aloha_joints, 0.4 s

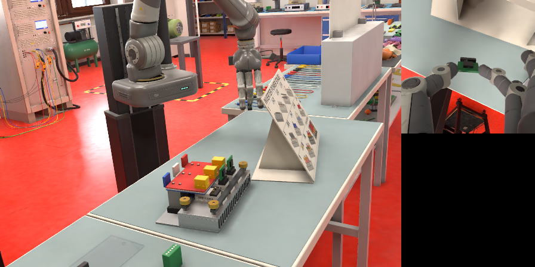R joints -15 10 23 130 -17 47 66, 375 231 195, 0 1 -100, 80 -61 -1, 34, tips 0 -30 175, 30 95 176, 0 27 177, -30 94 176. Torso joints 784. Base. Camera 1519 -767 606, -78 53 -34, 58 81 -8
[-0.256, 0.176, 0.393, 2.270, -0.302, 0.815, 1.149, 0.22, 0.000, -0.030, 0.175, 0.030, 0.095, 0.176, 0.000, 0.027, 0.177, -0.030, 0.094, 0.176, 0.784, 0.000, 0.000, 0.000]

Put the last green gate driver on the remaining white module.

[-0.078, 0.171, 0.277, 2.220, -0.295, 0.882, 0.897, 0.12, 0.000, -0.009, 0.169, 0.030, 0.094, 0.176, 0.000, -0.003, 0.166, -0.030, 0.095, 0.177, 0.784, 0.000, 0.000, 0.000]
